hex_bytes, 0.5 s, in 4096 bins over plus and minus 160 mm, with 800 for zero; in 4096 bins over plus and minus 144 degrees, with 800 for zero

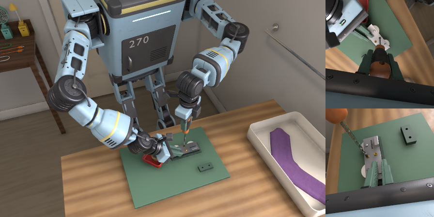R 57 896 618, 72 65 25, 33 0 -95, 10. L 85 758 653, 0 100 2, 55 -2 84, 31. Base. Camera 942, -1 72 70, 100 1 0

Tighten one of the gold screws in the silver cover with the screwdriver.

800800800800800800FFF8008017FE7FF7FE81AFF7800800800
